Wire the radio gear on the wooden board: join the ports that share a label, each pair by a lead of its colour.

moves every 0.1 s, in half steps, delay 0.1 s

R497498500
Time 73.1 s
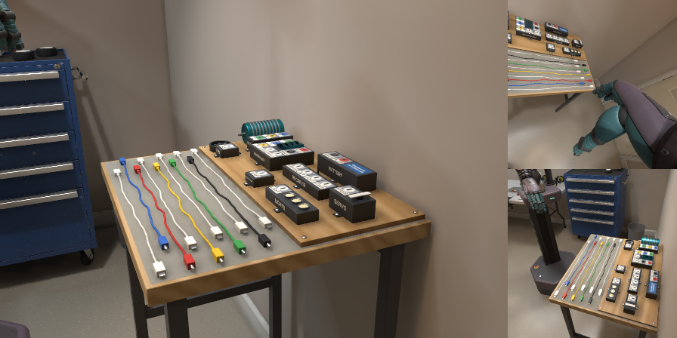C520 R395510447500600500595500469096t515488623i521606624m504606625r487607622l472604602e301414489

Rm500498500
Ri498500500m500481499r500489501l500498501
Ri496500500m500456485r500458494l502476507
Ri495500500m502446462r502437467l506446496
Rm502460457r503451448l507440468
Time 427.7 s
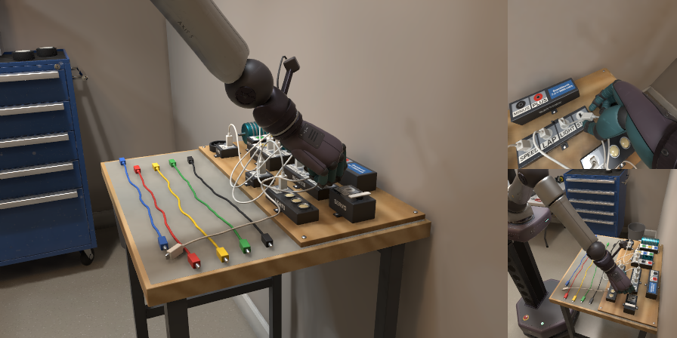C520 R532573456511584553589515458011t515529625i515565625m506544574r490540566l479539559e448458421

hold
hold
Rt500505500i501495500
hold
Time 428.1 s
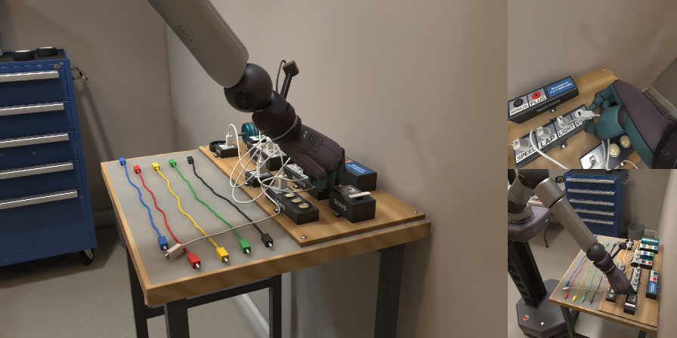C520 R532574456511584553589515458010t515529625i515565625m506544574r490540566l479539559e448458420

Rt500505500i501495500
Rt500505500i500495500
Rt500501500i500499500
Rt501508497i501492497m500500499r500500499l500500499
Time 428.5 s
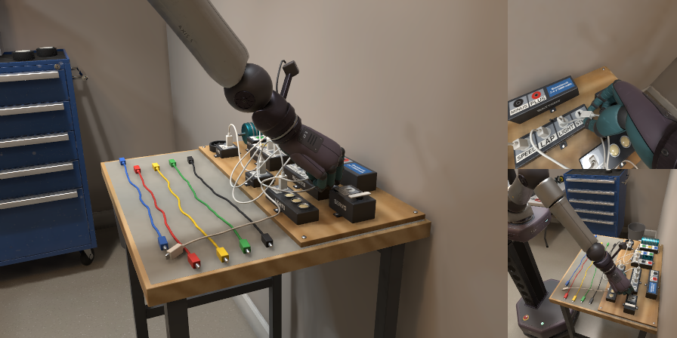C520 R532574456511584553589515458003t515534625i516560626m506544574r490540566l479539559e448458421

Rt502517494i503484494m500500497r500500497l500500497
Rt503523491i504479491
Rt502522491i503479491m500500497r500500497l501500497
Rm500500497r500500497
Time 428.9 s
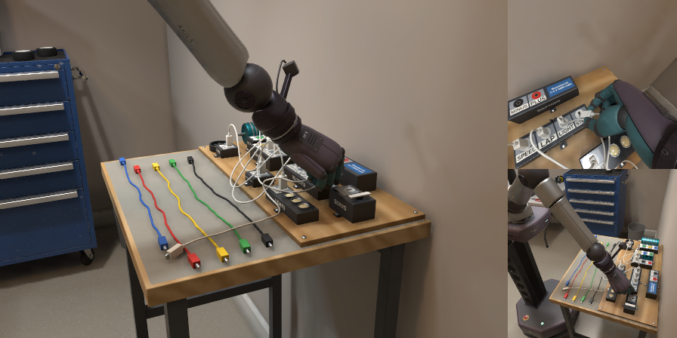C520 R532574456511584553589515458000t515536624i519559625m506544571r490540563l479539557e448458421

Ri502478491m500500497r500500497l501501498
Ri504479491m500500497r500500497l500501498
hold
Rm500500497r500501497l500500498
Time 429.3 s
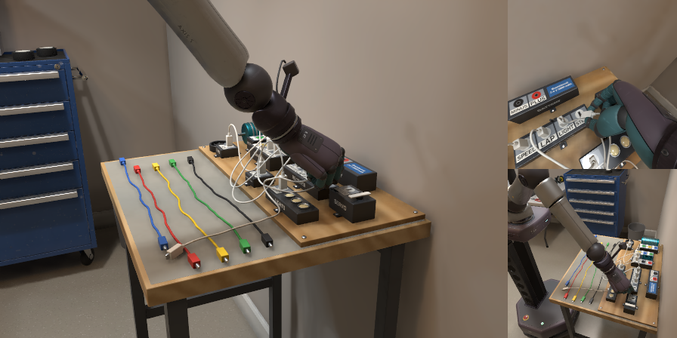C520 R532574456511584553589515458000t514536624i516559625m506544568r490540560l479540554e448458421

hold
R498496500m500500497l500501498
R498492500
R500486500494496498500m500501498r500501499
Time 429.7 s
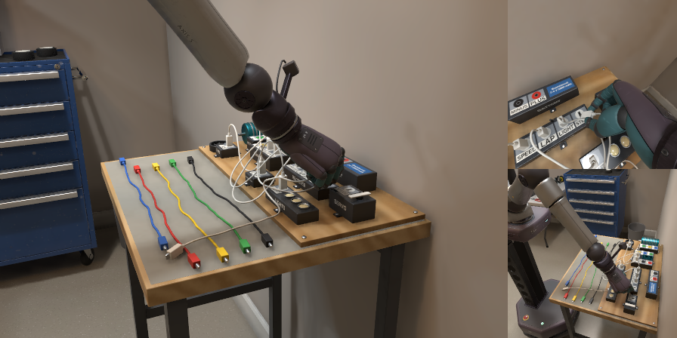C520 R532574456511584553589515458000t514536624i516559625m506544564r490541557l478541552e448458421

R502484504482486497500
R504484508472478496500
R505484510466472494500r499501499
R505484512463470492500
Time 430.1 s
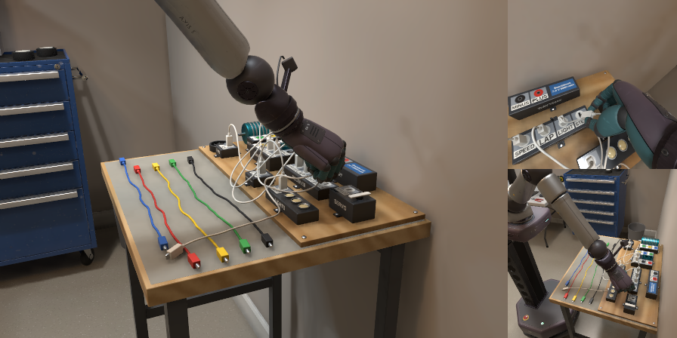C520 R532572457509589546593510464001t514536624i516559625m506545563r490541557l478541551e447456425

R503484512463470492500
R503488512463470492500
R503490512463470492500
R503490512464470494500
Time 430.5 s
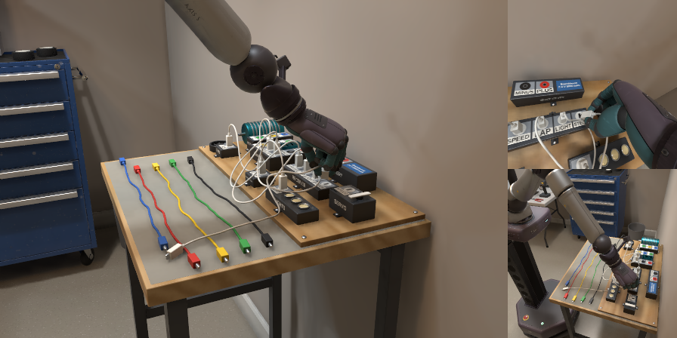C520 R533570458506596528598500479001t514536624i516559625m506545563r490542556l478541551e446454436

R503492514464470494500
R501494514464470494500
R501496514463472492500
R501498514463470492500
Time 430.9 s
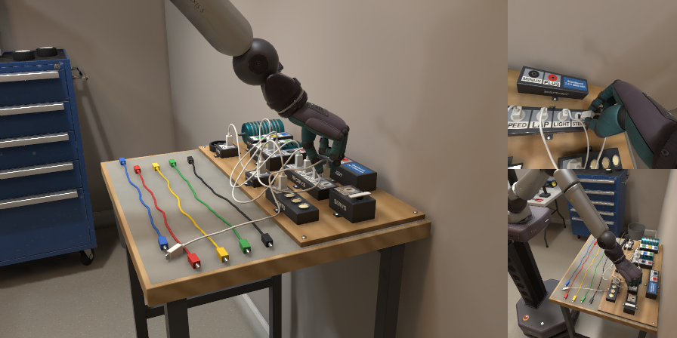C520 R533569459506599509600494496001t514536624i516559625m506545563r490542556l478541551e444454446

R499500514463470492500
R499502514463470492500
R499502514463470492500
R499504514463470492500
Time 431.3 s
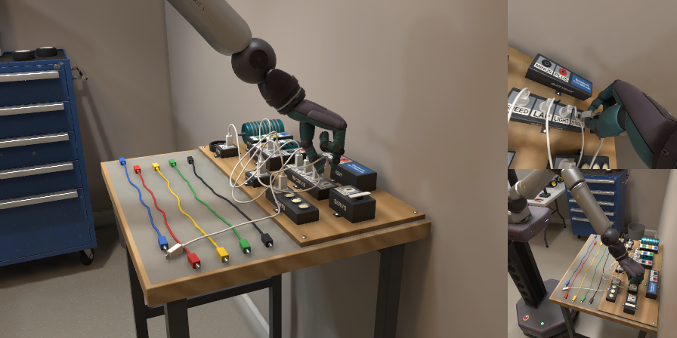C520 R534570461511599490598491515001t514536624i516559625m506545563r490542556l478541551e441456456

R497504514463470492500
R497506510470476494500
hold
R498500500490494499500
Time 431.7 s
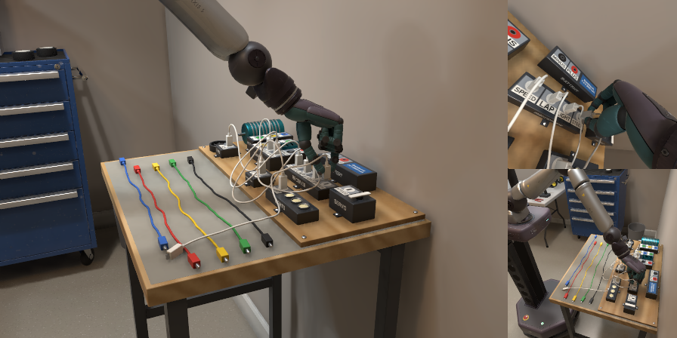C520 R534570463517595473595492532001t514536624i516559625m506545563r490542556l478541551e438459465

hold
hold
hold
R498502498
R500504496
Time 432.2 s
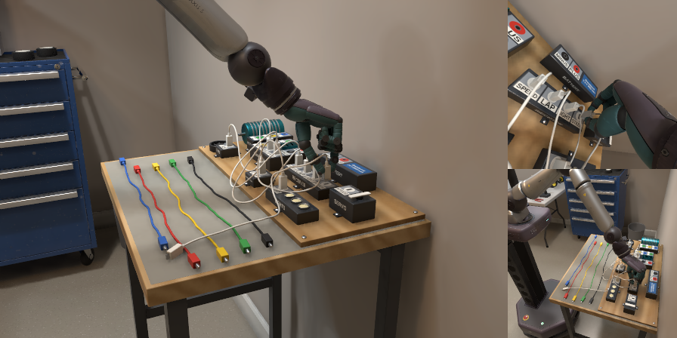C520 R534570463518594471594492533001t514536624i516559625m506545563r490542556l478541551e437460468

R500504496
R500502496
hold
R498500498
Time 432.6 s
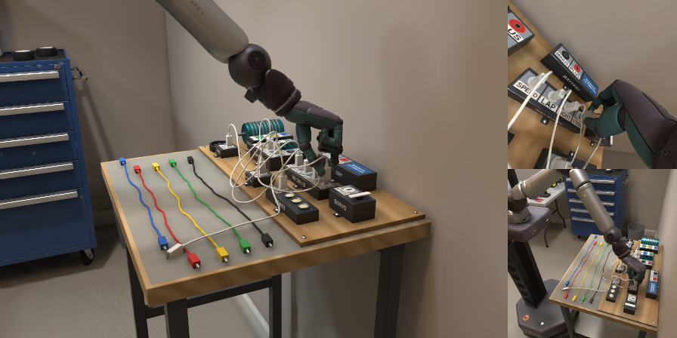C520 R534571463518594471594493533001t514536624i516559625m506545563r490542556l478541551e438461468

hold
hold
Rt502521492i504478491r500501500
R498500498
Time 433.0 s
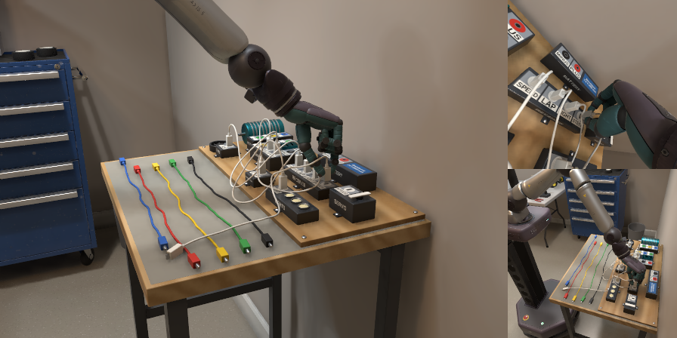C520 R534571462518594471594492533001t514536624i516559625m506545563r490542556l478541551e438461468

hold
R498502498
R498504498
hold
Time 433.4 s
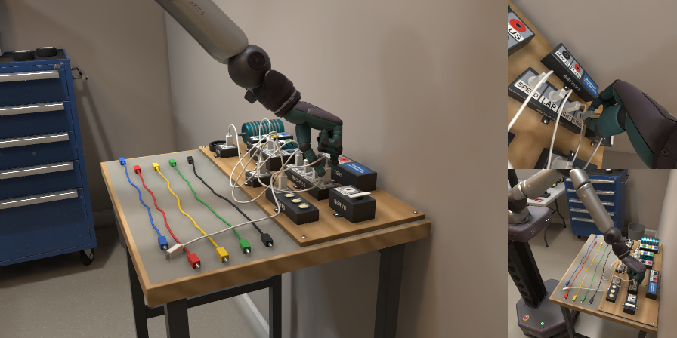C520 R534571463518594471594492533001t512536624i516559625m506545563r490543556l478542551e438461468

hold
hold
R498500496
R498498496
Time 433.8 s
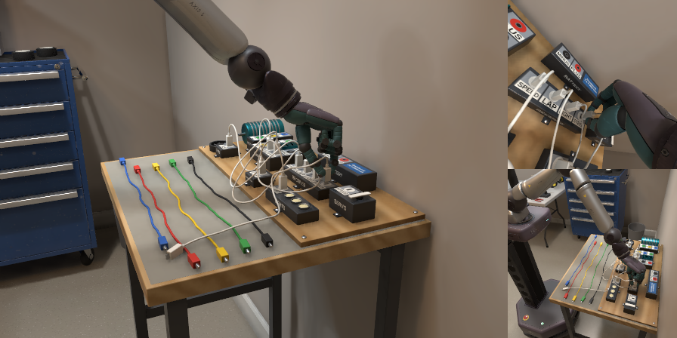C520 R534572463518594471594492533001t512536623i516559625m506545563r490543556l478542551e438461468

R500498496500506500500
R500498498500510500500t506521492
R500500500500510500500
R500502500
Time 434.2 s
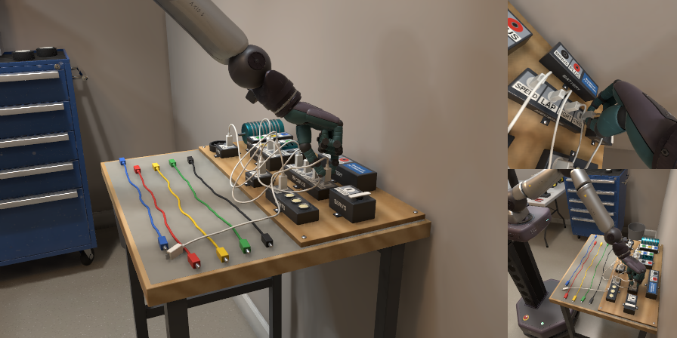C520 R534572463517594470595492529001t513536624i516559625m506545563r490543556l478542551e437462471

hold
R500504498
hold
hold
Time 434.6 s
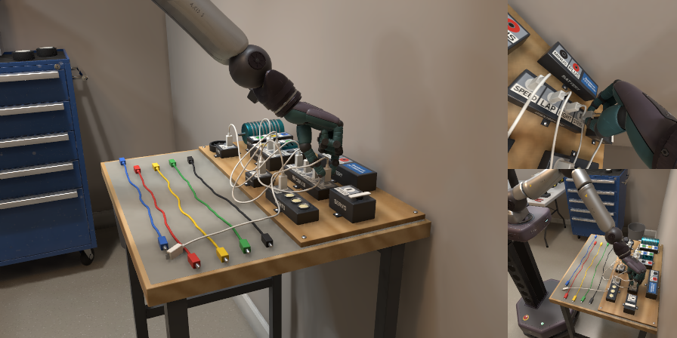C520 R534572462516594470596492528001t512536624i516559625m506545563r490543556l478542551e437463471

hold
R498500498
R498498498
hold
hold
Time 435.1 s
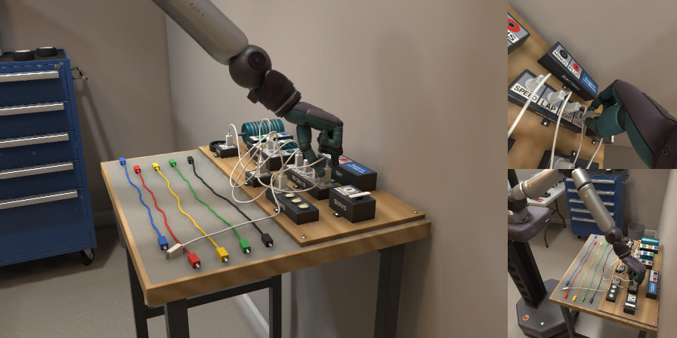C520 R534572462516594470596492528001t512536624i516559625m506545563r490543556l478542551e437463471

R500496498
hold
hold
R500496500
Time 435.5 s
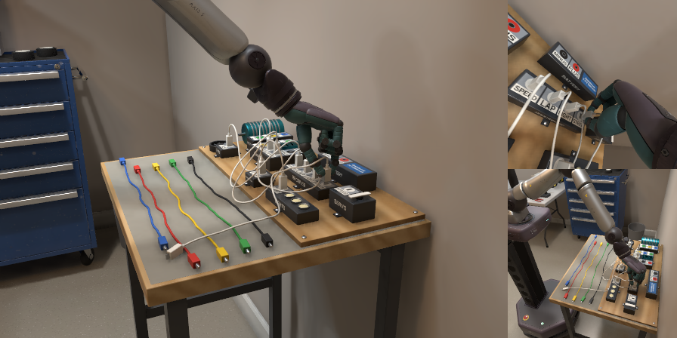C520 R534572462516594470596493528001t513536624i516559625m506545563r490543556l478542551e437463471

hold
hold
hold
R500498498
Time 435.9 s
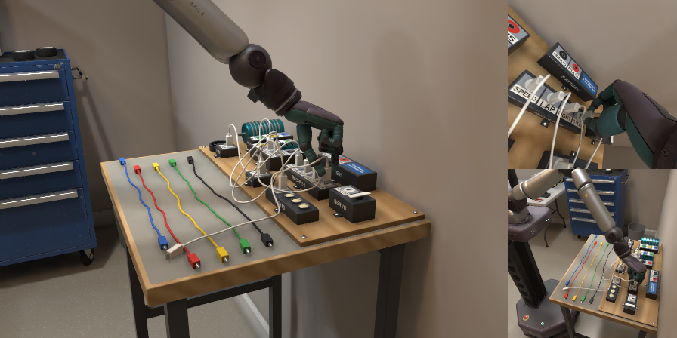C520 R534571463516594470596493528001t513536624i516559625m506545563r490543556l478542551e437462471

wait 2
R500500498
hold
R500502498
hold
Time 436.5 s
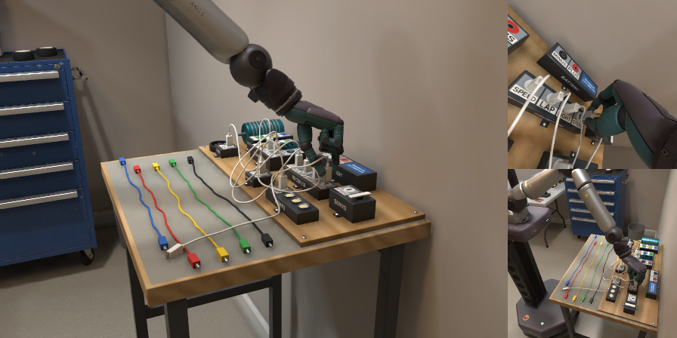C520 R534571463516594470596492528001t513536624i516559625m506545563r490543556l478542551e437463471

R500502498
hold
R498502498
hold
hold
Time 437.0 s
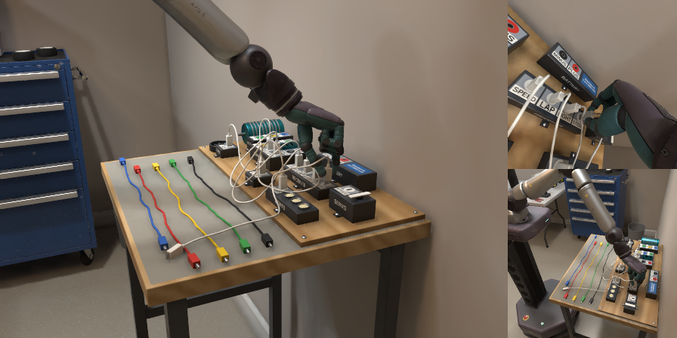C520 R535572463516594470596492528001t513536624i516559625m506545563r490543556l478542551e437463471

R498500498
Rt506522492i503479491
R498498498
hold
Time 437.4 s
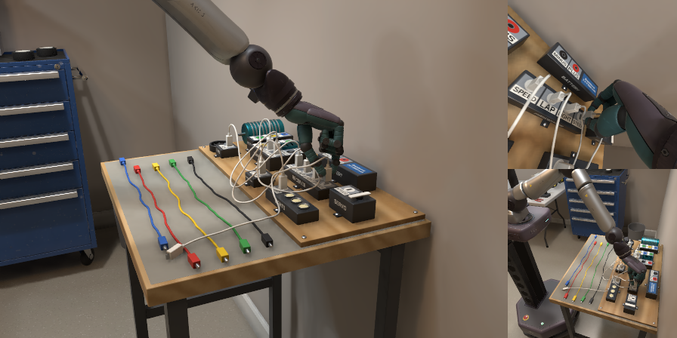C520 R534572463516594470596492528001t513536624i516559625m506545563r490543556l478542551e437463471

hold
R498500498
hold
hold
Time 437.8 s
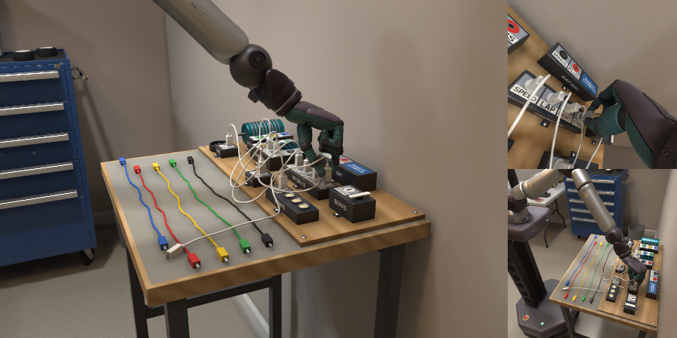C520 R534571463516594470596493528001t513536624i516559625m506545563r490543556l478542551e437463471

hold
R498498498
hold
hold
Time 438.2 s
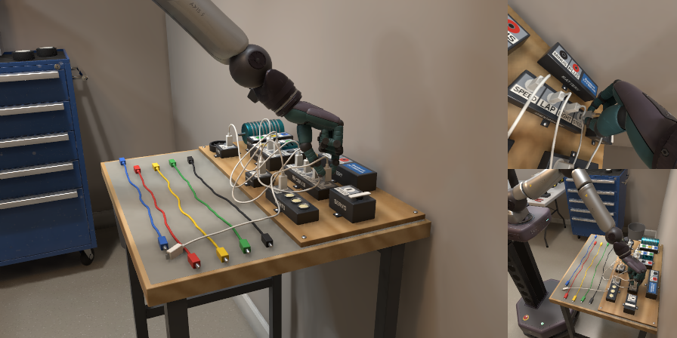C520 R534571463516594470596492528001t514536624i516559625m506545563r490543556l478542551e437463471

hold
R498498496
hold
hold
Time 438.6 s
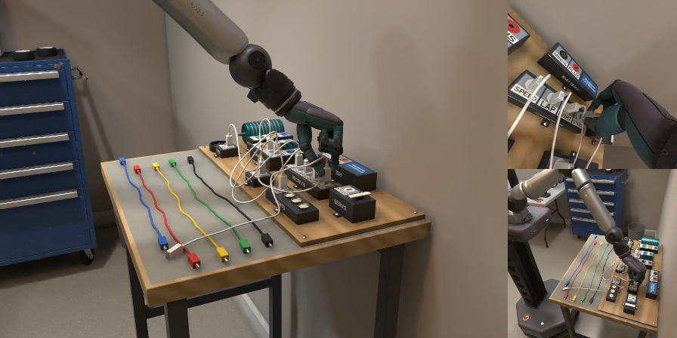C520 R534571463516594470596492528001t514536624i516559625m506545563r490543556l478542551e437463471

hold
R498500498
R498502498
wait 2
R498498498
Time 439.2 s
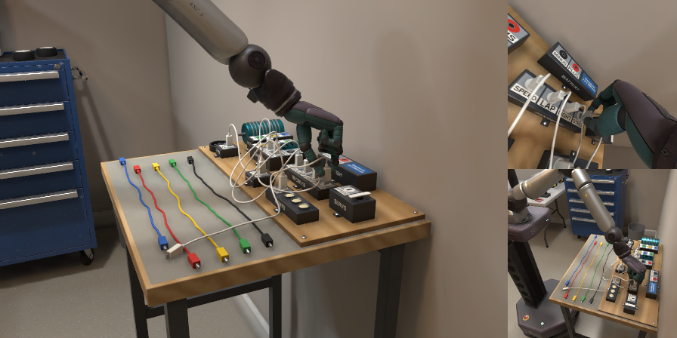C520 R534571462516594470596492528001t514536624i516559625m506545563r490543556l478542551e437462471

R498492498
hold
Rt503522491
R498498498
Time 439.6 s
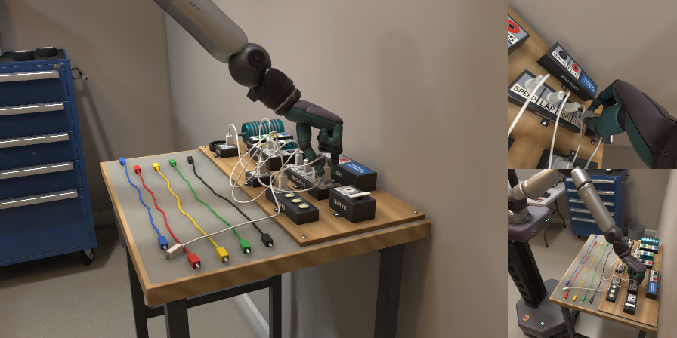C520 R534571462516594470596492528001t514536624i516559625m506545563r490543556l478542551e436462471

R498502498
hold
hold
hold
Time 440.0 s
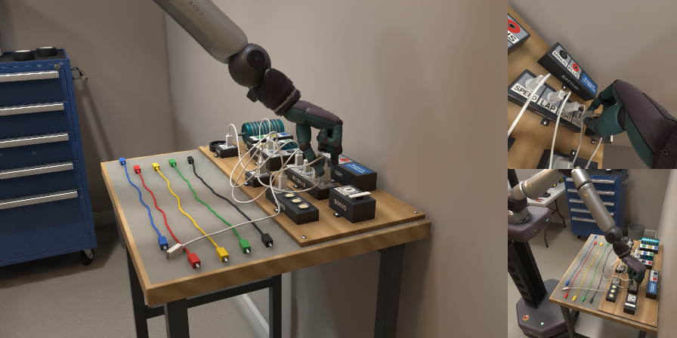C520 R534571462516594470596492528001t514536624i516559625m506545563r490543556l478542551e436462471

R500500498
R500502498
hold
R498504498
